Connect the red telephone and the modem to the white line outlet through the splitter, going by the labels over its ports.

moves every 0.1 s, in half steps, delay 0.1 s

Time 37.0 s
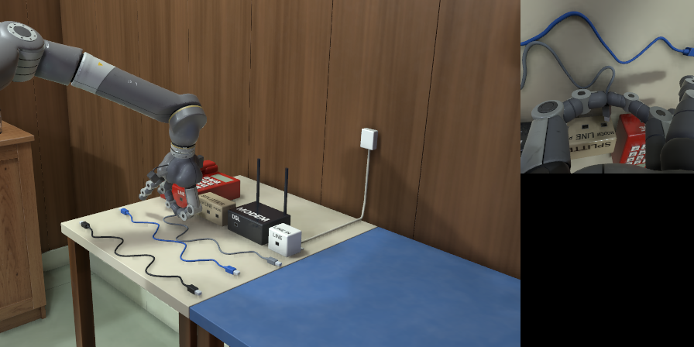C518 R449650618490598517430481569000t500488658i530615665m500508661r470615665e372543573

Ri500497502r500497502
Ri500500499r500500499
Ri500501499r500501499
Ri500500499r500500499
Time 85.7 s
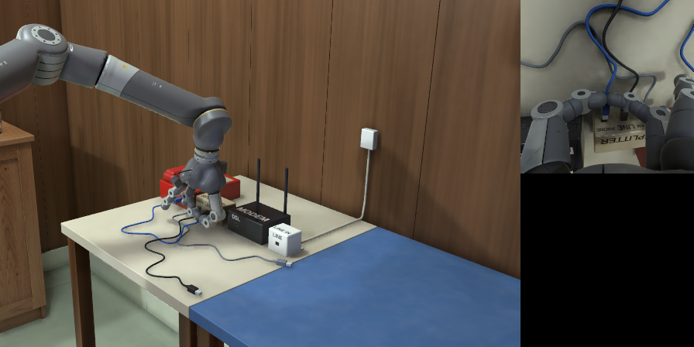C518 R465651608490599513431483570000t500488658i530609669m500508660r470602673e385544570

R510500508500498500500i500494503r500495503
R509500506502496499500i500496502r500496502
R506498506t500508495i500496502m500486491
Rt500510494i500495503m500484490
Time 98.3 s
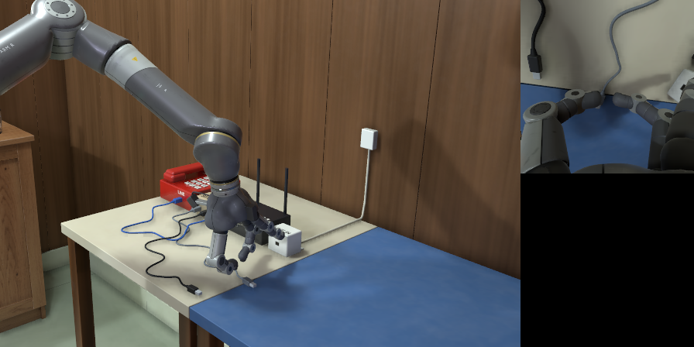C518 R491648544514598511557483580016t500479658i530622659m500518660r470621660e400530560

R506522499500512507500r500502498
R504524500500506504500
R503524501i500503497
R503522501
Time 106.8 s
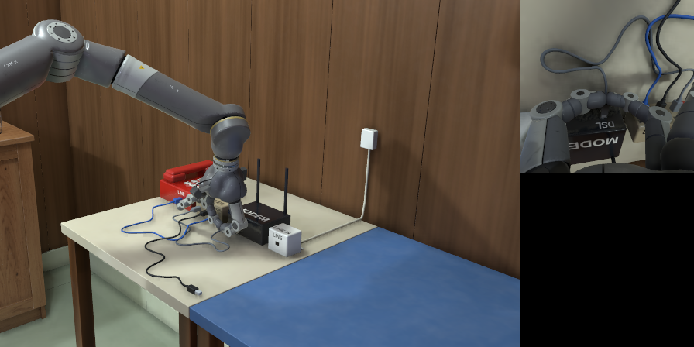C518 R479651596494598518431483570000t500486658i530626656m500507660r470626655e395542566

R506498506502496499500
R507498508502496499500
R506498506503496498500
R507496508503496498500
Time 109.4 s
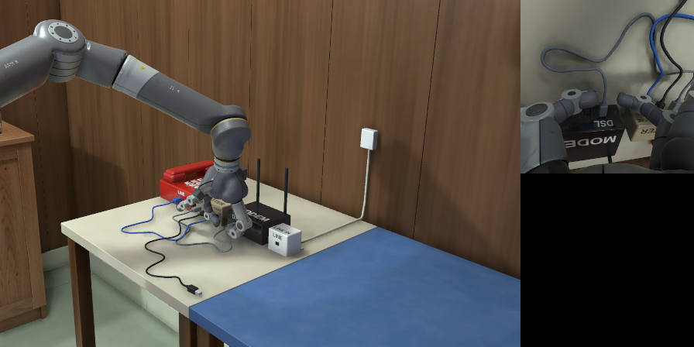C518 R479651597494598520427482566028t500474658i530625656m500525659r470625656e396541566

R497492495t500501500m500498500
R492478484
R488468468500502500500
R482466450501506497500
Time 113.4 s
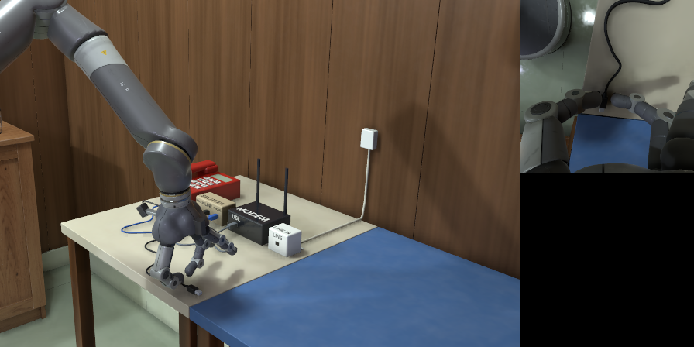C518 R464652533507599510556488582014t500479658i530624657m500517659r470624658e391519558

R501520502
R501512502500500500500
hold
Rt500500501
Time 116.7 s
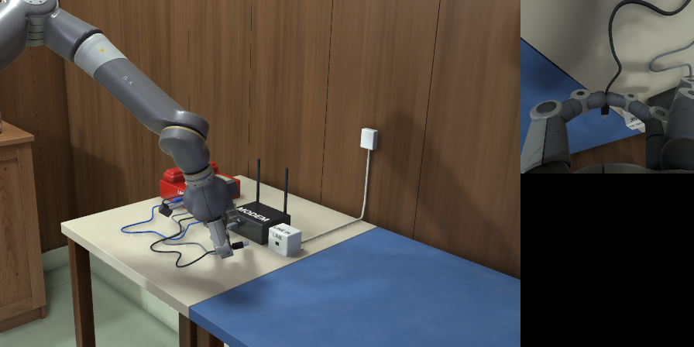C518 R485642551529594517482488598000t500487658i530616665m500507660r470616664e384523563

R526506524492468507500
R526506519495468510500
R524508520497468514500
R524508520495470515500
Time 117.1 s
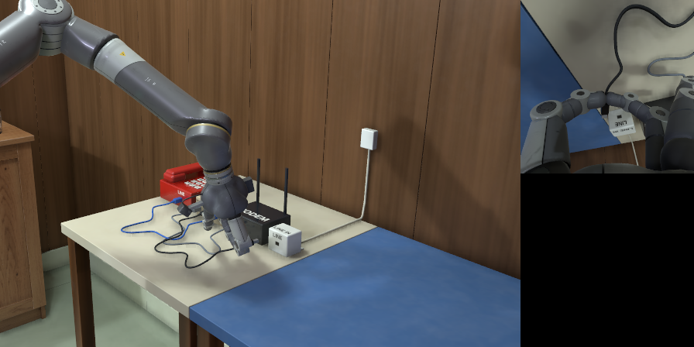C518 R490644556519596518458491590000t500487658i530616664m500507660r470619662e392528562

R523508519496470516500
R520510518499472517500
R521510515500474516500
R518510515501478513500
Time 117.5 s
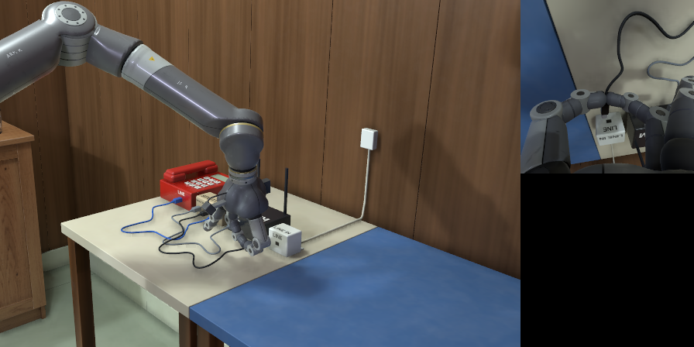C518 R495646561503598518440487579000t500487658i530616664m500507660r470619662e404532558

R515510514500480512500
R514510512501484509500
R515512514501490506500r500501499
R514514512502494503500i500503497
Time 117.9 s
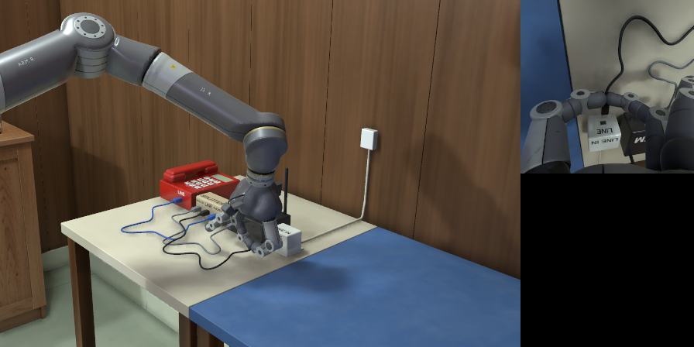C518 R498648564492598518431482570000t500487658i530616664m500507660r470619662e414537554

R512514512i500502498r500499500
hold
R501502502
hold
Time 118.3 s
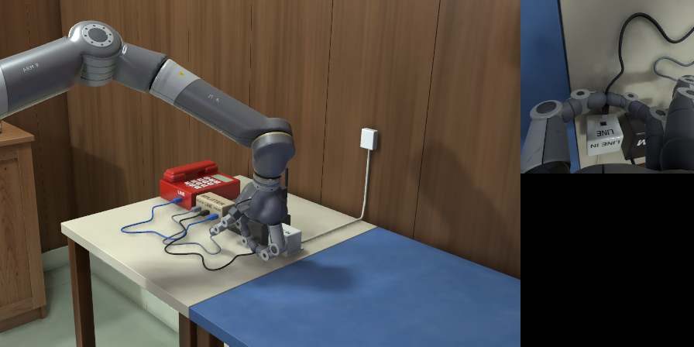C518 R500651566490598518430480569000t500487658i530613666m500507660r470613667e418540553

hold
R505500504501502497500i500505496
R509500511503504493500
R510502513503504493500
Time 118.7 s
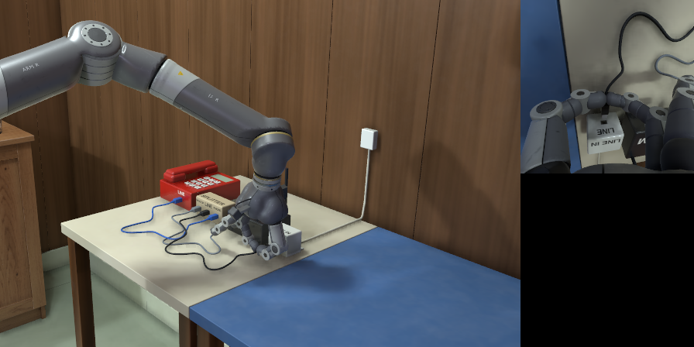C518 R501651566492598519430481569000t500487658i530613666m500507660r470612667e418540553

R509500511
R508500509
R507500508500498500500
R507500508500496500500
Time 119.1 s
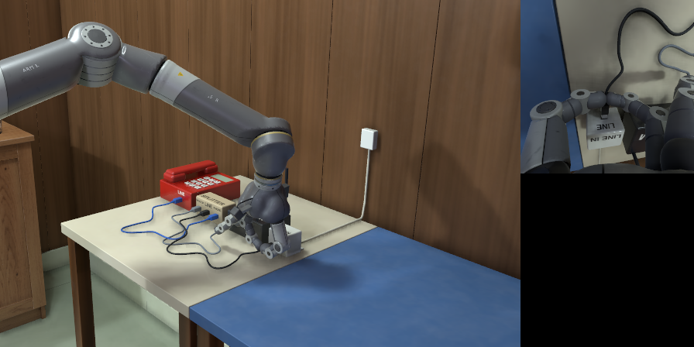C518 R503651569494598520431482570000t500487658i530614666m500507660r470612667e417541553

R507498508500496500500
hold
hold
Rm500493496
Rt500504498
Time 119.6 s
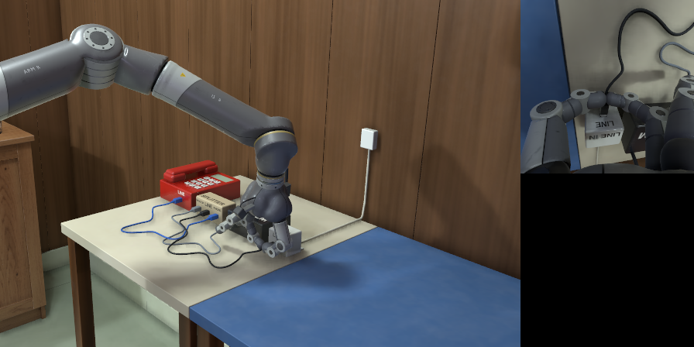C518 R504651570494598520429482568000t500487658i530614666m500507660r470612667e418542553

Rt500505498m500492496
R504500502500498500500m500491495
R505498504501496497500t500506497r500505496
R506498506501496497500i500503498m500490494
R504498507502496499500t500507496m500489493
R505500509502496499500i500502498m500488493r500504497
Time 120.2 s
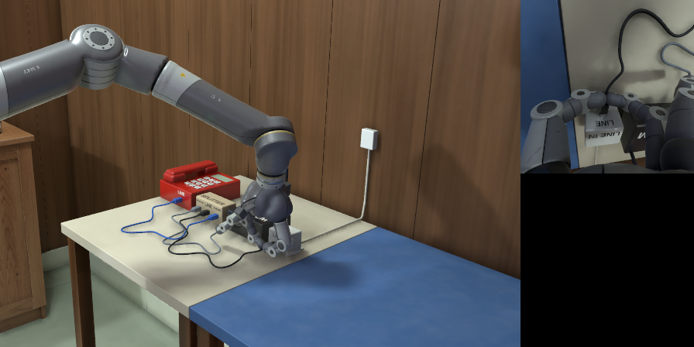C518 R504651570494598519428483567000t500487658i530615666m500507661r470612667e418542553

R508498509502496499500m500487492
R509498511501496497500t500508496i500499501
R511498514t500508495i500495503m500486491r500502498
R513498518t500509495i500495503m500485491r500501499
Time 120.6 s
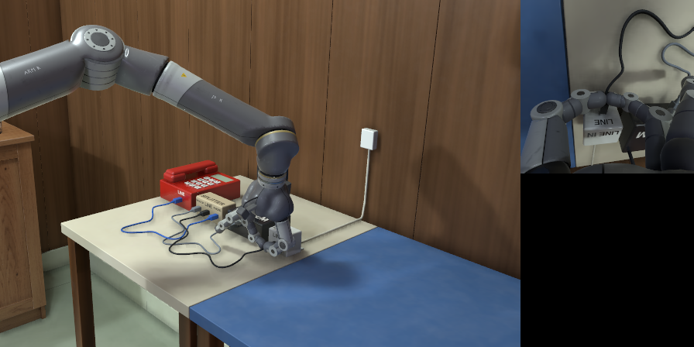C518 R505651571494598520426483564000t500487658i530617664m500507661r470614666e419543552

R514496519i500497502m500484490
Rt500510494i500495503r500502498
Ri500494504m500483489
R506496513t500511493m500482488r500503498
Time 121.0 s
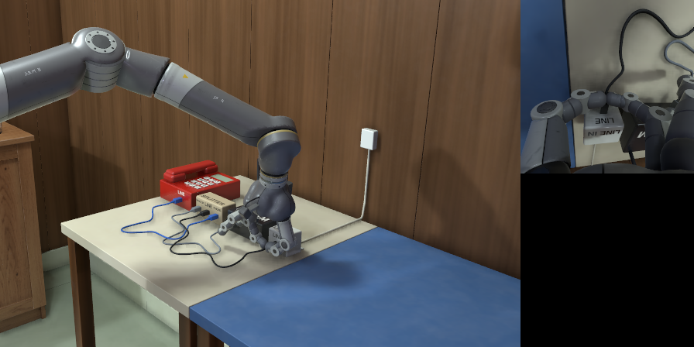C518 R506651571494598519425483564000t500487658i530611668m500507661r470611668e420544552

R502496508i500496502r500504497
R499498503
R499500498t500513493i500497501m500480487r500501499
R496502498t500513492i500498501m500480486r500497502
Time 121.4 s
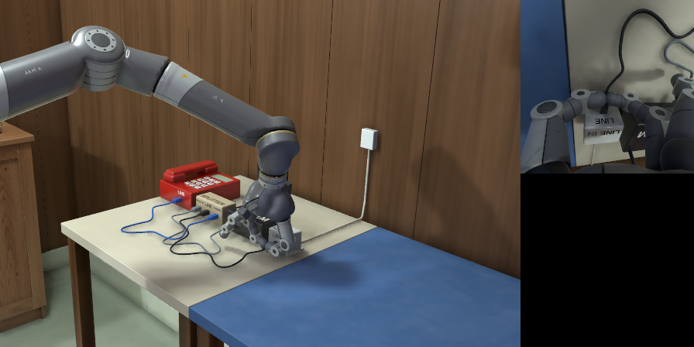C518 R506651571495598520425483564000t500487658i530604671m500507661r470612667e419543552

Ri500498501m500479486r500495503
Ri500498501m500481487
Rt500510494i500500501m500484490
R499500498t500508496i500503499m500488493r500498501
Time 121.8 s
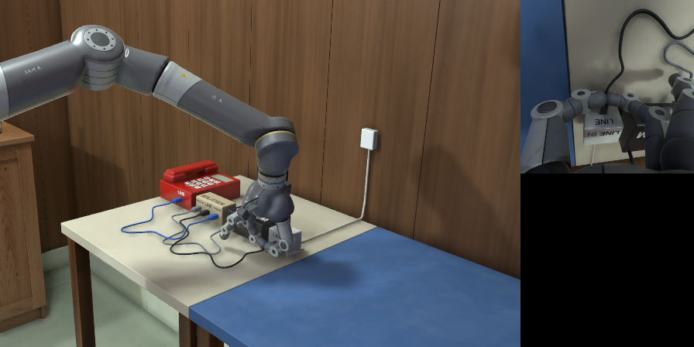C518 R505651571495598520425483564000t500487658i530602673m500507661r470608670e419542552

Rt500505497i500505497m500491495r500499500
Rt500504498i500506496m500493496r500502499
Rt500501498i500508495m500498497r500507496
Rt500496499i500513491m500506498r500513491
Rt500492500i500515489m500511499r500513490
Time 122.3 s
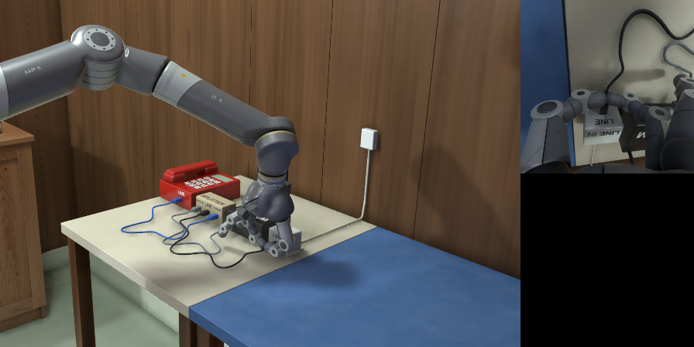C518 R505651571495598520425483564000t500487658i530609669m500507661r470610669e419542552

Ri500512491m500511501r500510491
R500500500t500495500r500507494
Rm500503500
hold
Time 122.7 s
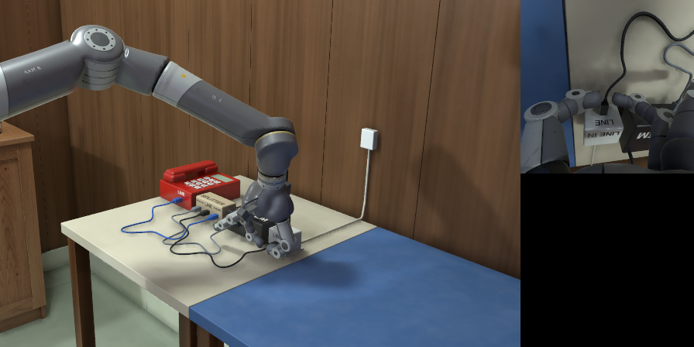C518 R505651570495598520425483564015t500480658i530624658m500518660r470623658e419542552

Ri500502498
hold
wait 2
R496484498t500492500m500509500
R491466494t500484502m500517502
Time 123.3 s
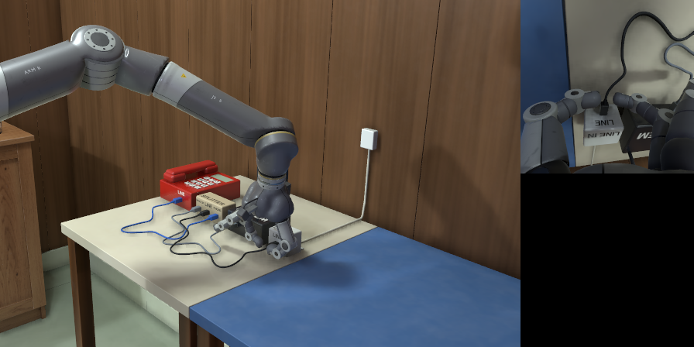C518 R505651570495598520425483564017t500479658i530623659m500519660r470625657e419542552

R485448486t500482508m500524514e479464504
R478436478499500498500t500473518m500520516e465452507
R469428472500500488500m500513511e438436517
R460424466498502478500t500486509m500510505
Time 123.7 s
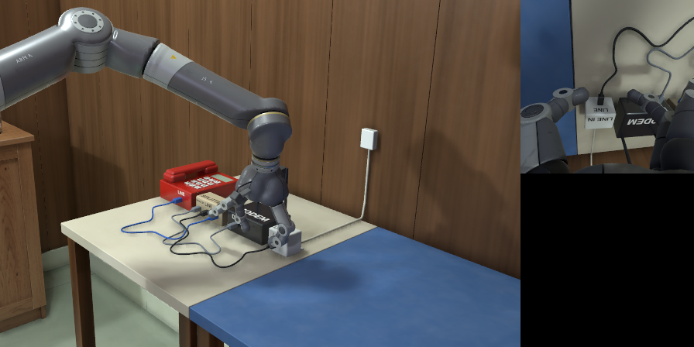C518 R501639566497598520425485564067t500454671i530623659m500545674r470625657e414534553

R457430463497502472500m500507503
R459442464496502470500
R462458464495504473500
R467472469497502476500
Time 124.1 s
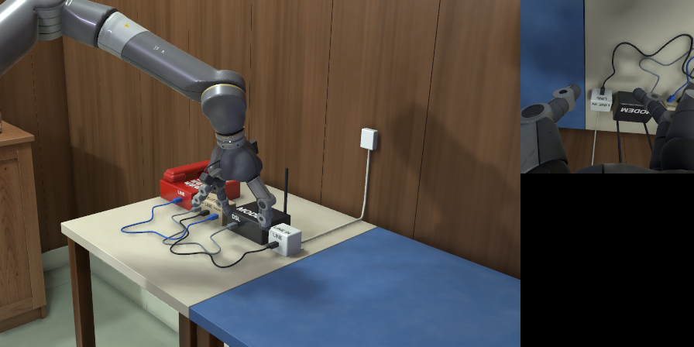C518 R493624558519596519425502566085t500445676i530623659m500553678r470625657e393520558

R476484475499502482500
R482492483498502489500
R490498492
R496500498499500498500
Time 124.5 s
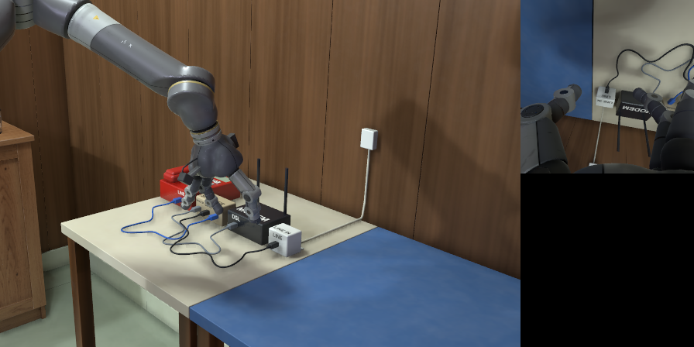C518 R488621553530594518426511567085t500445676i530623659m500553678r470625657e379515559

hold
hold
hold
hold
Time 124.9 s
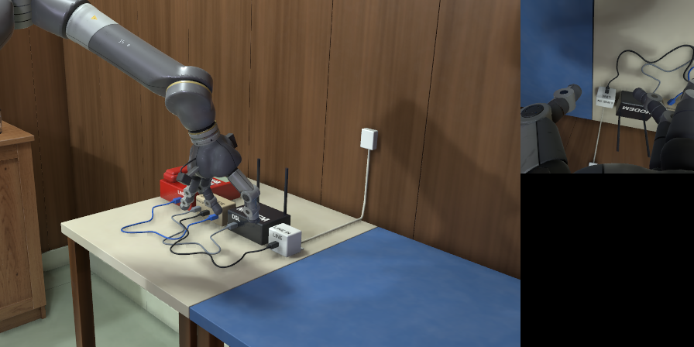C518 R487621553531593518426512567085t500445676i530623659m500553678r470625657e379515560

hold
hold
hold
hold
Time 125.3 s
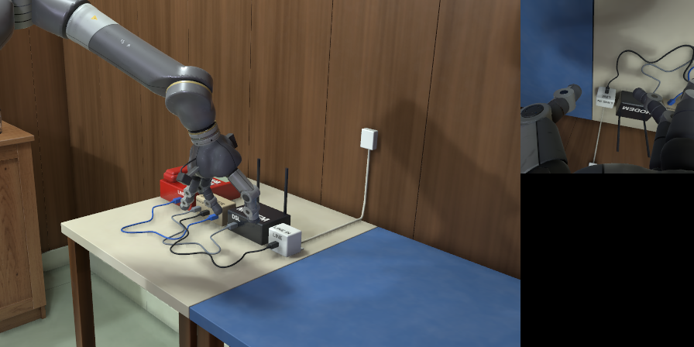C518 R487621553531594518426512567085t500445676i530623659m500553678r470625657e379515560

done
